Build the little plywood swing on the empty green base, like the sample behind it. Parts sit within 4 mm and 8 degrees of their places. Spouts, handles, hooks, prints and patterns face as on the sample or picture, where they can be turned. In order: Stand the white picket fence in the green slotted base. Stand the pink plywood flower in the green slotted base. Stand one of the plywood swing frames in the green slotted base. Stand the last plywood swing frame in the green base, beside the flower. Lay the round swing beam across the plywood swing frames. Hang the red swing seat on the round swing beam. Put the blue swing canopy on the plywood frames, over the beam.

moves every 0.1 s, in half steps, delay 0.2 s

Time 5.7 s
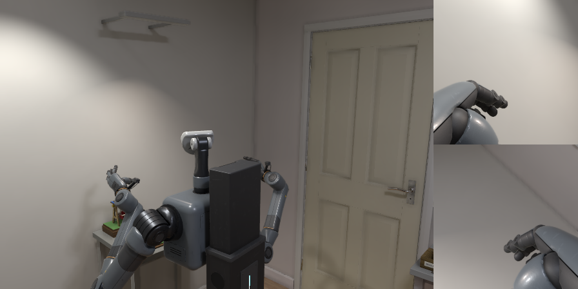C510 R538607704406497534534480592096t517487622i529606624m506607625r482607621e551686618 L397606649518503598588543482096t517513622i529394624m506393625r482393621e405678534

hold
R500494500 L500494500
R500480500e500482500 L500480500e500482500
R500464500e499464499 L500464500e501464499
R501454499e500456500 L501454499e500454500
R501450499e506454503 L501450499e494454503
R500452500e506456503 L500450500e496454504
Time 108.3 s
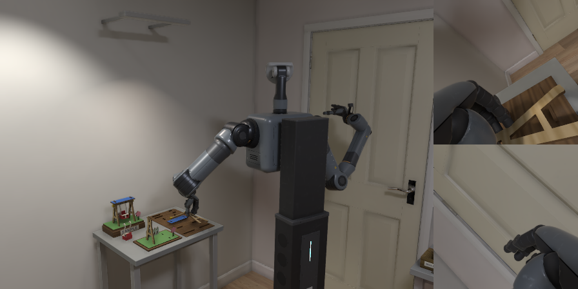C510 R664541757423497563563480575096t517487622i529606623m506607625r482607621e649620672 L466672699481598493451484414026t517474623i525433625m506430623r486457557e473600598

L478480471503474528500
L478480471502474527500
L477480472502474527500
L477482472502474527500
L479482473502474527500
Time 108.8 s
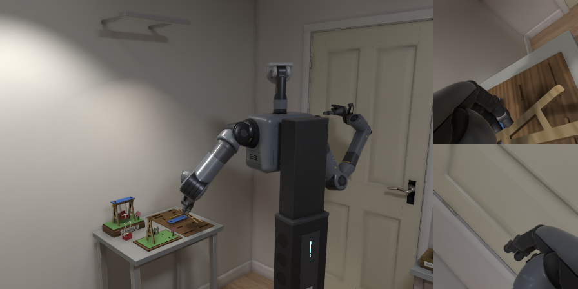C510 R665541757423497563563480575096t517487622i529606623m506607625r482607621e649620672 L460667692461592489476478406025t517474623i525433625m506430623r486457557e480601590

L477480472503474528500e548522483
L477480472503474528500
L478480471502474527500
L479480473502474527500
L476482473503474528500
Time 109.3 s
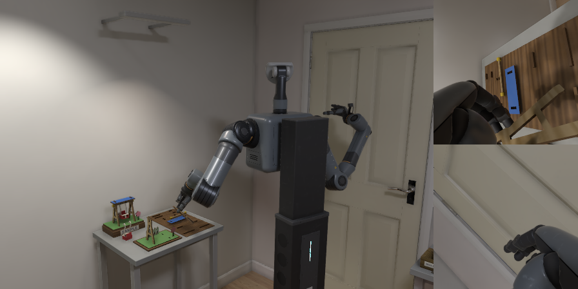C510 R665541757423497563563480575096t517487622i529606623m506607625r482607621e649620672 L453661683443579478508478403025t517474623i525433625m506430623r486457557e493607584

L476482473503476528500
L477482472503474525500
L477482472503474525500
L476480473502474527500
L476482473502474527500
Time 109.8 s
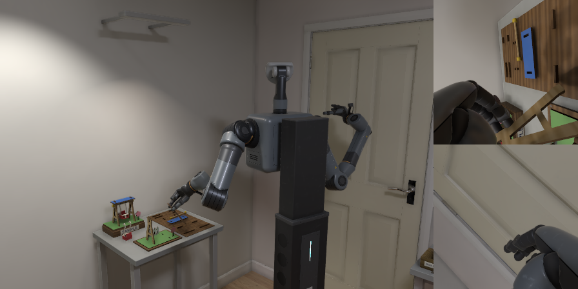C510 R665541757423497563563480575096t517487622i529606623m506607625r482607621e649620672 L446655675432564464536487408025t517474623i525433625m506430623r486457557e502611583

L476482473502474527500t502478493i499516495m500507498
L476482473502474527500t502479494i499515496
L474484475502474527500t502481495i499514496m500506499
L474490475503474525500
L477504475503476525500t503480494
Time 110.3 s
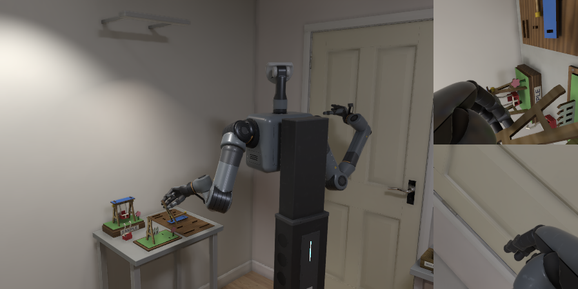C510 R665541757423497563563480575096t517487622i529606623m506607625r482607621e649620672 L440649667429547448559501420026t517474623i525433625m506430624r486457557e505614587

L483534480502482518500
L489562489500490511500t503478493i499515495m500507497
L494566494500494506500t504475492i499516495m500509497e495508520
L499554499t504472490i499518494m500510496
L500532500t504471490m500511497
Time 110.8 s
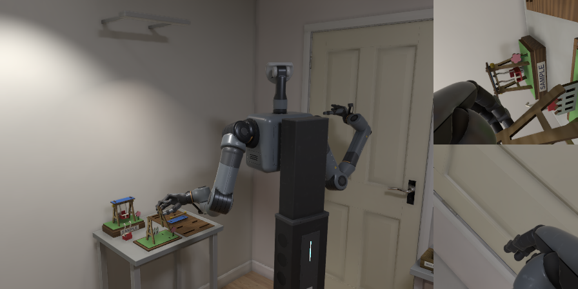C510 R665541757423497563563480575096t517487622i529606623m506607625r482607621e649620672 L436658663431537438569512429026t517474623i525433625m506430624r486457557e506617591

Lt504474491i499517494m500509497
Lt503480494i499514496m500506498
hold
L500500500
L500502500497502497500
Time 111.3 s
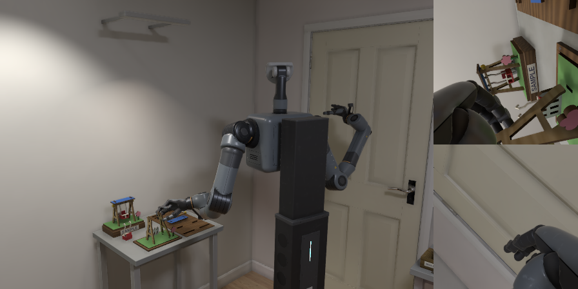C510 R665541757423497563563480575096t517487622i529606623m506607625r482607621e649620672 L436663663431537438570512429026t517474623i525433625m506430624r486457557e505617593

L499504501494502494500
L499504501
L500504500
L500506500
L500506500
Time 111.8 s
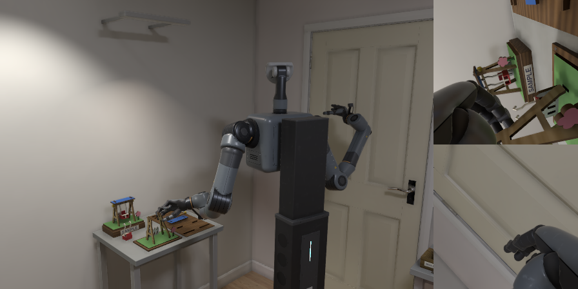C510 R665541757423497563563480575096t517487622i529606624m506607625r482607621e649620672 L436664663431538438569508428026t517474623i525433625m506430624r486457557e505617594

L499504499
L497502497
L496502496
L497502497497500503500
L507500504490500510500
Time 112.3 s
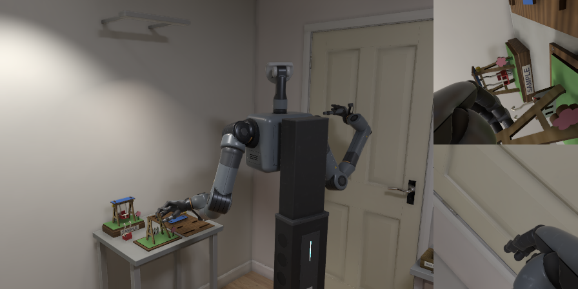C510 R665541757423497563563480575096t517487622i529606623m506607625r482607621e649620672 L435665662431538438569509428026t517474623i525433625m506430624r486457557e505617594

L516500515483500517500
L520500520480500520500t503478493i499515495m500507498
L520502520480500520500t504475492i499516495m500508498
L516506515483500517500t504472491i499518494m500510497
L513508513486500514500t504471490i498519494
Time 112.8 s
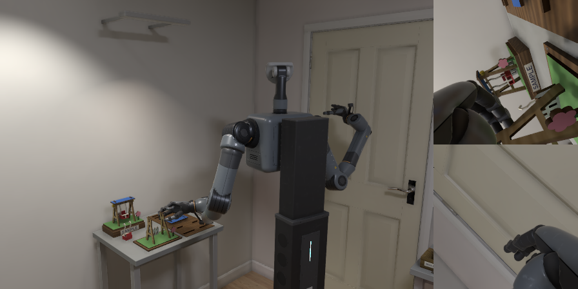C510 R665541757423497563563480575096t517487622i529606623m506607625r482607621e649620672 L438664665427520434568509427026t517474623i525433625m506430624r486457557e505619598

L509508508m500511496
L503508503497500500500
L500508500499500499500
hold
hold
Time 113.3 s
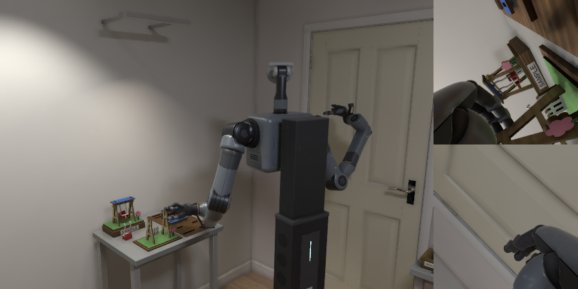C510 R665541757423497563563480575096t517487622i529606623m506607625r482607621e649620672 L441664667426508433567509427026t516474623i525433625m506430624r486457557e504621604

hold
L499502499
L499498499501500496500t506471490m500510497
L493496493507500490500
L487494487513500484500
L484492485517500480500t504477493i499515495m500507498
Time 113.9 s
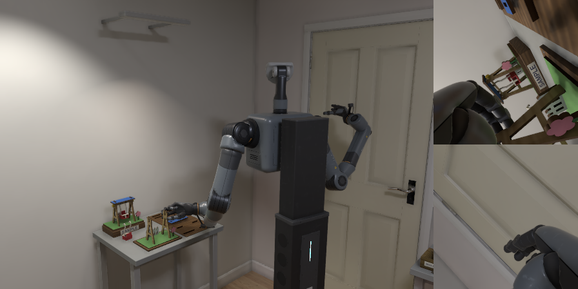C510 R665541757423497563563480575096t517487622i529606623m506607625r482607621e649620672 L440664667426512433568508427026t517474623i525433625m506430624r486457557e505621603

L484492485518500481500t504478493m500506498
L484494485518500481500t503480494i499514495m500505498
L484494487517500483500i499514496
L490496493510500490500
hold
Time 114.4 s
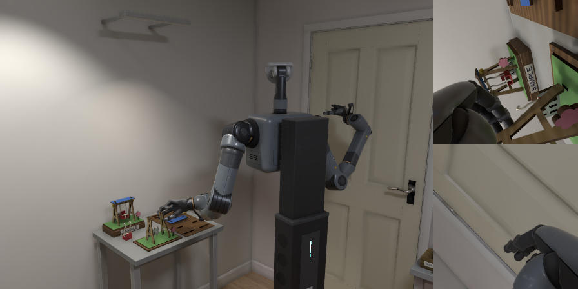C510 R665541757423497563563480575096t517487622i529606623m506607625r482607621e649620672 L436663663431535437569508428026t518474623i525433625m506430624r486457557e505618594

hold
hold
L500502500500500497500
L499502499499502496500
L500504497
L500504497
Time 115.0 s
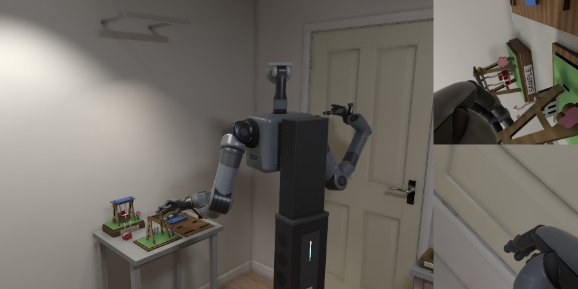C510 R665541757423497563563480575096t517487622i529606623m506607625r482607621e649620672 L436663663431537438569507428026t518474623i525432625m506430624r486457557e506618594

L500506500
L499506501
L499504499
L497502497
L496502496
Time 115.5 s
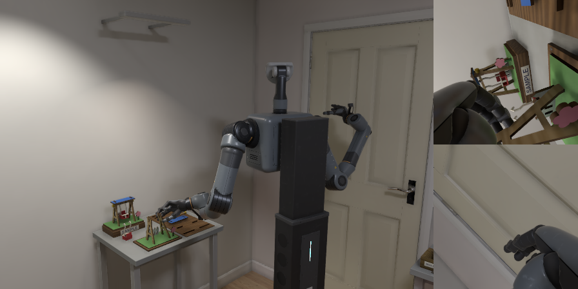C510 R665541757423497563563480575096t517487622i529606623m506607625r482607621e649620672 L435665663431537438569506428026t518474623i525432625m506430624r486457557e506618594

L497502497499500501500
L506500506492500509500
L516500515483500517500
L520502520479500521500t501481494
L520502520480500520500
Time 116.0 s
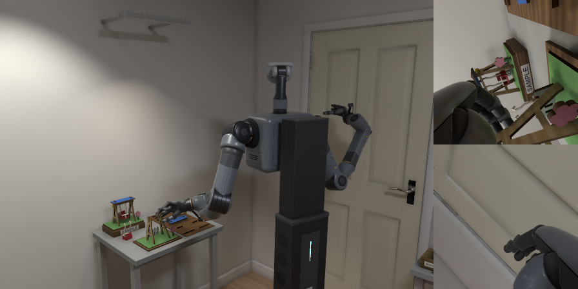C510 R665541757423497563563480575096t517487622i529606623m506607625r482607621e649620672 L436665663429529436568506427026t518474623i525432625m506430624r486457557e505619596

L516504515483500517500t502477493i499517495m500507498
L513506513486500514500t503474492i499518494m500509498
L509506508t504471490i498520493m500511497
L503508503
L500506500499500499500
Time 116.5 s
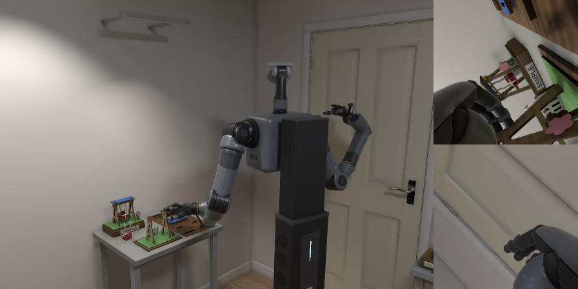C510 R665541757423497563563480575096t517487622i529606623m506607625r482607621e649620672 L440664667426509433567506426026t517474623i525433625m506430624r486457557e505621604

hold
L500506497
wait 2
L500508497
L501510496
L500514494
L501518493
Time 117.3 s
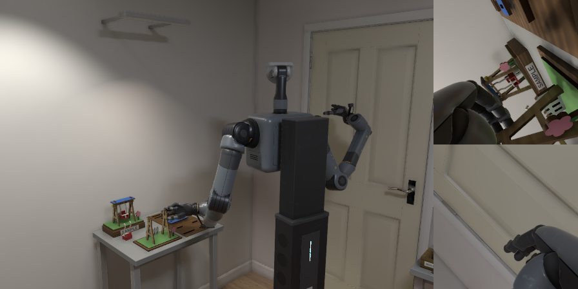C510 R665541757423497563563480575096t517487622i529606623m506607625r482607621e649620672 L440665668426508433567507426026t516474623i525433625m506430624r486457557e505621604

L501520493
L503522491
L503522489
L501518490
Lt508472490m500510496
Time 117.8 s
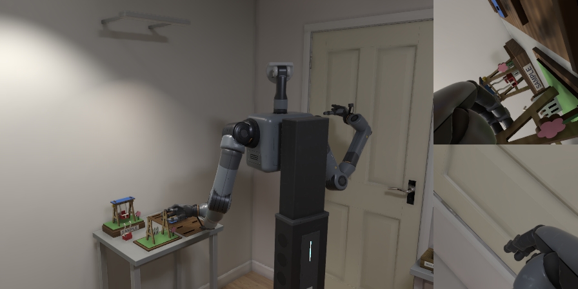C510 R665541757423497563563480575096t517487622i529606623m506607625r482607621e649620672 L441667667426508433567507426026t515473623i526431625m506431624r486457557e505621604

hold
hold
L501512493
Lt507479494i499517495m500507498
L501504501t502493499i499506499m500502500
L501500507t500501500i500499500m500499500
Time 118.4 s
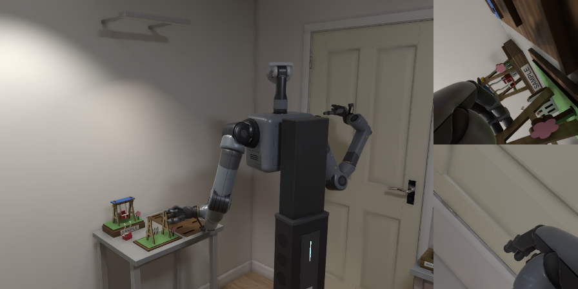C510 R665541757423497563563480575096t517487622i529606623m506607625r482607621e649620672 L440668666426508433567507426026t514473623i526431625m506431624r486457557e505621604

L500498506t500501500m500499500
Lt500501500i500498500m500498500
L500500500t500501500i500498500m500497500
L501500501t500506500i501494500m500494500r500501502
L510496510t501510500i501493500m500492500r500501505
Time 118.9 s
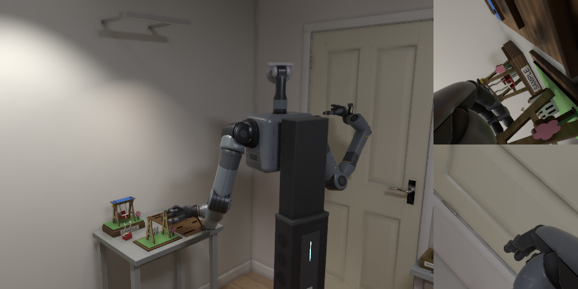C510 R664541757423497563562480575096t517487622i529606623m506607625r482607621e649620672 L441668667426508433567506426031t514476623i526428625m506429624r486457557e505622605

L519492518t502508500i500495499m500495500r500503506
L526484525t502504500m500498500r500502506
L529478528r500501505
L520482520r500500504
hold
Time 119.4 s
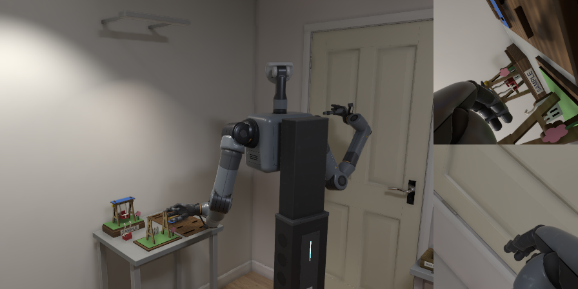C510 R664541757423497563563480575096t517487622i529606623m506607625r482607621e649620672 L445665672426509433567506426046t516485623i526422624m506422624r487460563e507623607

L500500500
hold
hold
hold
L486506486500496494500
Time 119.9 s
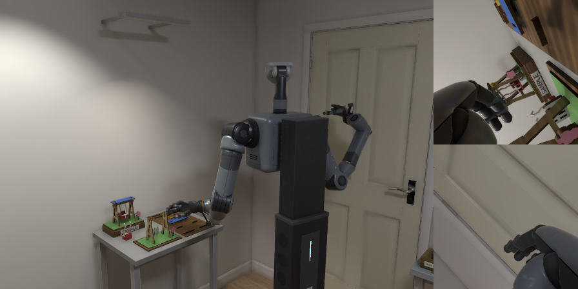C510 R664541757423497563563480575096t517487622i529606623m506607625r482607621e649620672 L447664673426509433567506426046t516485623i526422624m506422624r487460566e507623608

L470510473500494492500
L467510471499496493500e484492482
L474508475
L486506486
hold
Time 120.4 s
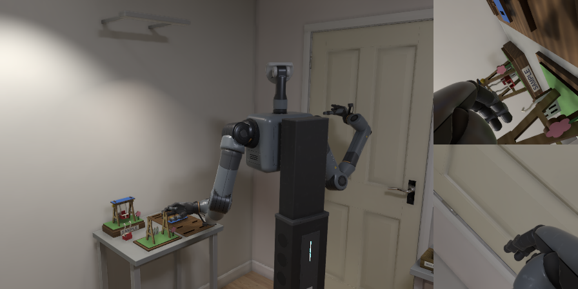C510 R665541757423497563563480575096t517487622i529606623m506607625r482607621e649620672 L441665668429512431570502428046t516485623i526422624m506422624r487460566e506622606

L500500500
hold
Lt500497500i500502500m500502500
Lt500495500i500504500m500505500
Li500504500
Lt500496500i500504500m500505500
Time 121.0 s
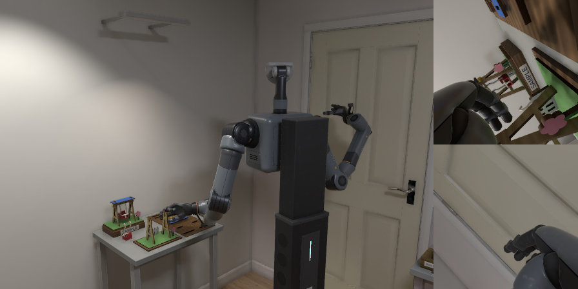C510 R665541757423497563563480575096t517487622i529606624m506607625r482607621e649620672 L440666667429512431570502428044t516484623i526423624m506423624r487460566e505621604

Lt500496500i500504500m500504500
Li500504500m500504500
L500498500501500499500t500497500i500504500m500504500
Lt500496500i500504500m500504500
L500500500i500504500m500505500
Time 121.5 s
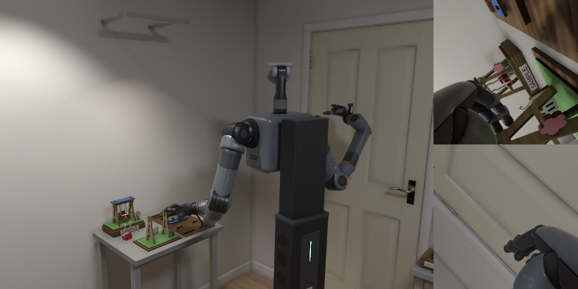C510 R665541757423497563563480575096t517487622i529606624m506607625r482607621e649620672 L440666667429511431570502428033t517478623i526428624m506429624r487460566e505621604

L500504503497500500500t500501500i500504500m500499500
L500510503494500500500t501489498i500504499m500505498r500500499
L499512501496500499500t503476493i499509497m500510496r500500497
L499512499t503471491i499511497m500512496
L500512497t504470490i499514496m500513495r500500497
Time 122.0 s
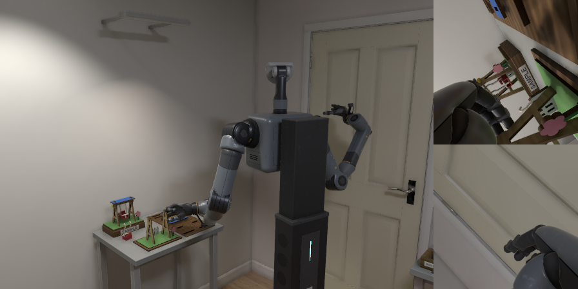C510 R665541757423497563563480575096t517487622i529606623m506607625r482607621e649620672 L440667668429510431570500428028t516477624i525432625m506432624r487460566e505622605

L500514497t504470489i499515495m500515494r500500497
L499516496t504471490i499516495r500500497
L500518494r500500497
hold
Lt508471489r500499497
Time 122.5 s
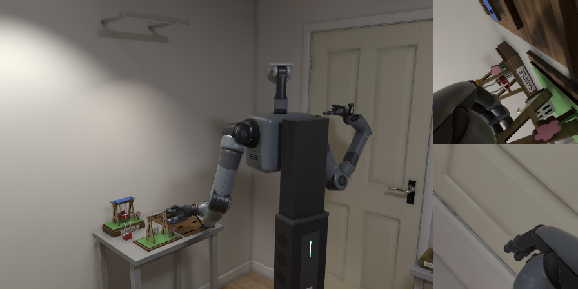C510 R665541757423497563563480575096t517487622i529606623m506607625r482607621e649620672 L440668668428510431570501428026t514474623i526431624m506432624r487460561e505622606

hold
hold
L501506499t505485496i499509498m500508497
L503500503t500500501i500501500m500501500r500501501
Lt499501500i500499500m500499500
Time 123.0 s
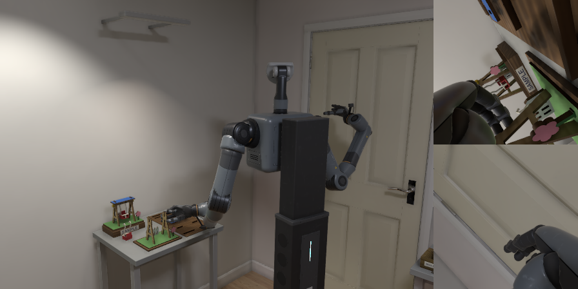C510 R665541757423497563563480575096t517487622i529606623m506607625r482607621e649620672 L440669668428510431570501428026t513474623i526430624m506432624r487459558e505622606

Lt499501500i500498500m500498500
Lt500501500i500498500m500498500
L501498501t500502500i500498500m500497500
L510494510t502509500i501492500m500492500r500500503
L519490518t503507500i501492500r500500505
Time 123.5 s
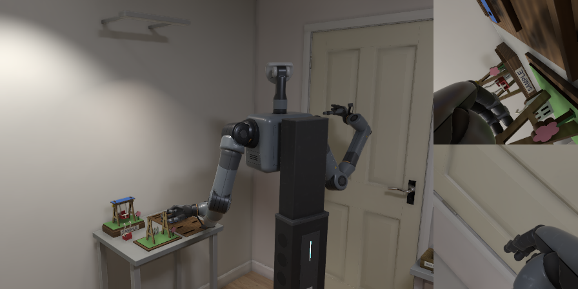C510 R665541757423497563563480575096t517487622i529606623m506607625r482607621e649620672 L440669668429511431570500428032t513477623i526427625m506430624r487460559e505622606

L527484527i500495500r500500506
L530478529t502502500i500501500r500500505
L519484518i500502500
L506494506t501500500
hold
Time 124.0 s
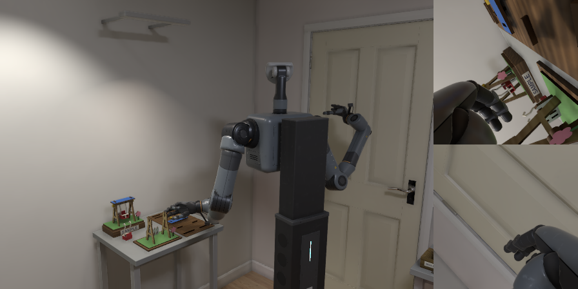C510 R665541757423497563563480575096t517487622i529606623m506607625r482607621e649620672 L446665674429511431570500428046t516484623i526421625m506422624r487460565e507623609

hold
hold
hold
Lt500501500i500499500m500501500
Lt500507501i501492501m500509497
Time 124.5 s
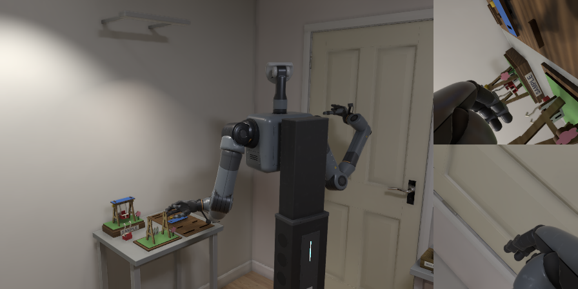C510 R665541757423497563563480575096t517487622i529606623m506607625r482607621e649620672 L446664674429511431570500428046t516484623i526422625m506422624r487460566e507623609

Lt500517501i501483501m500525481
Lt500523499i502477499m500532462
Lt501522498i502483499m500523457
Li501489498m500510470
Lm500502489
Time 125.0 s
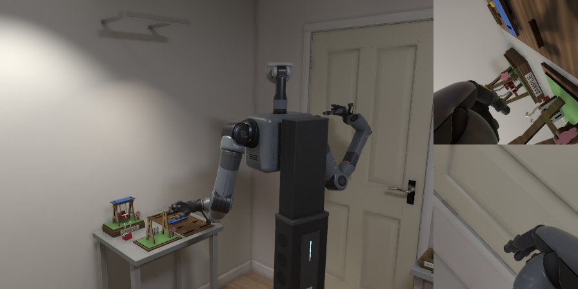C510 R665541757423497563563480575096t517487622i529606623m506607625r482607621e649620672 L446664674429511431570500428062t516506623i529399625m506454589r487460566e507623609

Lm500501496
Lm500500498
hold
Lt500497501i500502501
L506496511501500499500t500488502i499510501
L514492528507498496500t500483500i499516500
L516492544515496490500t500485497
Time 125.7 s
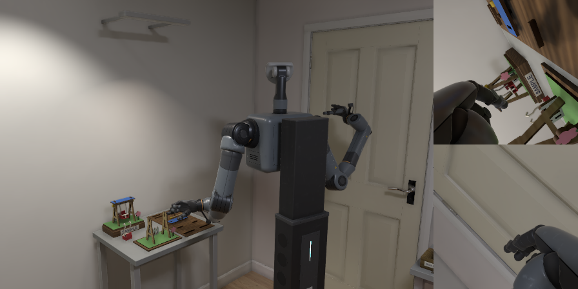C510 R665541757423497563563480575096t517487622i529606623m506607625r482607621e649620672 L446664674429511431570500428069t517512622i529396624m506456575r487460566e507623610

L509496551524494484500t500489492i499510493
L502502552530492481500t500489486i499511486
L499506552531492480500t500489487i500511486
L498506551531492480500t500489492i500510491
L499506550530492481500t500490497i499510497e489498534
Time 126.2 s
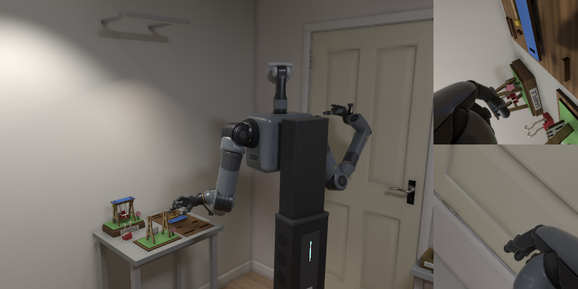C510 R665541757423497563563480575096t517487622i529606623m506607625r482607621e649620672 L449664685434530431573504432037t517491616i527417618m506456575r487460566e510625617

L499506550530492481500t500489499i499510499e479496530
L498506548531492480500t500490499i499511499e476496527
L498506548531492480500i500505500e483496526
L499506550531492480500t500498500i500501500e488496524
L499506550532492481500t500502499i500504498m500500498r500500499e483494523
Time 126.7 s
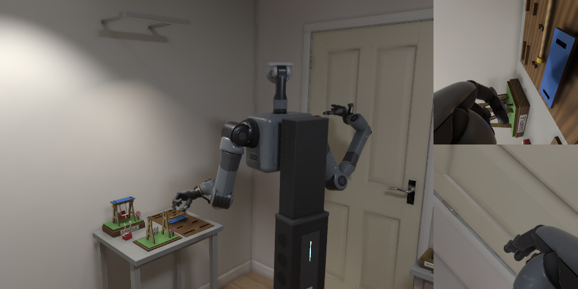C510 R665541757423497563563480575096t517487622i529606624m506607625r482607621e649620672 L449667700449562440580508441011t517473607i526435609m506456575r487460566e506625628

L498506548532492481500t500504500i500502500m500500499r500500501e486494520
L498506548530494481500t500499500e495496520
L498506548530494481500t500496499i500503499r500499500e487494519
L499508547531492480500t501489496i499510495m500500497r500500497e485494516
L498508545531492480500t500499500i500500501m500500501r500499500e492496517
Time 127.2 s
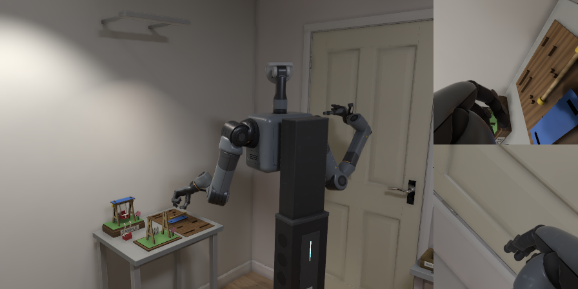C510 R665541757423497563563480575096t517487622i529606623m506607625r482607621e649620672 L449670715466585459586509449009t518473607i525437609m506456574r487460567e503623634

L498508545531492480500i500496502r500500501e500496517
L498508548532492481500t499504502r500500502e489494514
L496510547531492483500e483492511
L498514545530492481500t500500501e490494513
L499522538525494483500
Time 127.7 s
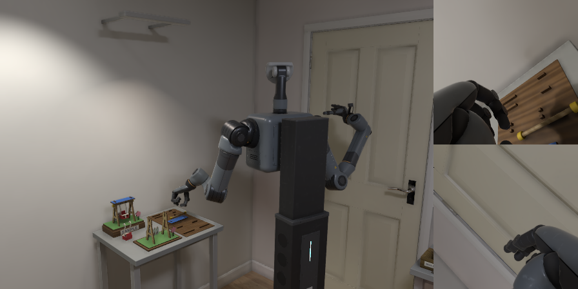C510 R665541757423497563563480575096t517487622i529606623m506607625r482607621e649620672 L449673728486598484591507459006t517470607i525438609m506456575r487460567e500621639

L497534528520496488500
L499530516513498493500
L500514506506498497500
hold
hold
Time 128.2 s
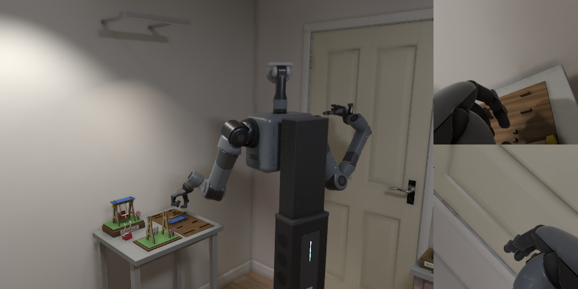C510 R665541757423497563563480575096t517487622i529606623m506607625r482607621e649620672 L449679737498600501593503464007t517470608i525437609m506456575r487460567e500621642

L500504497
L500526497e490498499
L500548497e483494503
L499550499e487494507
L500538500
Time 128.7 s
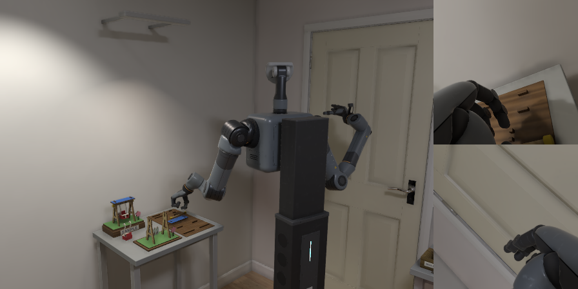C510 R665541757423497563563480575096t517487622i529606623m506607625r482607621e649620672 L449684736497600501593503465007t517470608i525437609m506456575r487460567e499620642

L500520500
hold
hold
hold
Lt500497500i500503500
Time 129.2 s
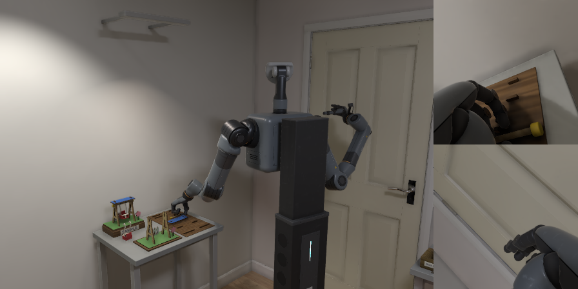C510 R665541757423497563563480575096t517487622i529606623m506607625r482607621e649620672 L449690737497600502593503464007t517470608i525437609m506456575r487460567e498620643

L500502500t500495500i500505500
hold
Lt500497500i500505500
Lt500498500i500505500
Lt500498500i500505500
Lt500497500i500505500
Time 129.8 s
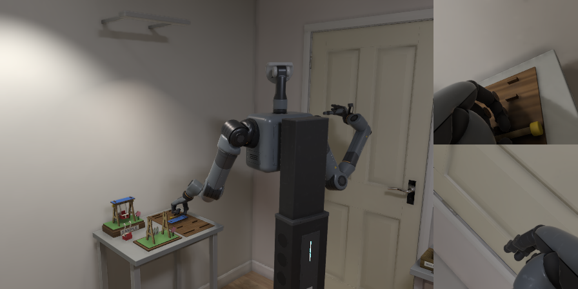C510 R665541757423497563563480575096t517487622i529606624m506607625r482607621e649620672 L449690737498600502593503464000t517465608i525443609m506456575r487460567e498620643

Lt500501499i500501499
Lt500498498i500502498m500500499r500500499
Lt501496497i500504497m500500497r500500497
L500496500t501494497i500505497
L500480497m500500497r500500497
